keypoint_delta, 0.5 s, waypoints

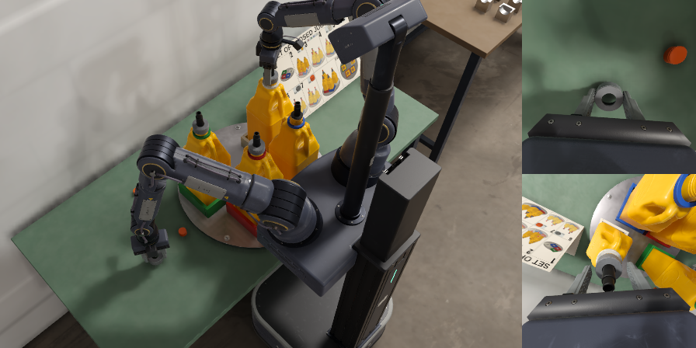R 28 1244 1290, 0 100 0, -25 0 -97, 65. L -349 1607 822, 0 100 0, 97 0 25, 49. Base. Camera 1620, 0 81 58, 100 0 0

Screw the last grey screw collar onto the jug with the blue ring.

R547453502472501483529501516 L456416548484499510513499490
